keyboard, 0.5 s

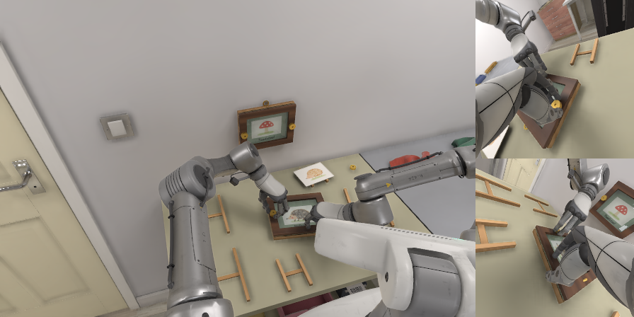R 223 858 635, -17 98 12, -79 -21 58, 19, tips 14 26 134, 16 76 136, 7 47 80, -11 43 72. L 87 851 710, 2 100 -2, -86 2 51, 16, tips 16 -35 134, 26 -66 135, 6 -68 135, -11 -47 60. Base. Camera 898, -3 65 76, 100 4 0

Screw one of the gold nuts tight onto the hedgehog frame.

R> x1 L> d1 w1 z9 thumb -1 10 1 index 1 -8 1 middle 0 -8 1 ring 0 0 1
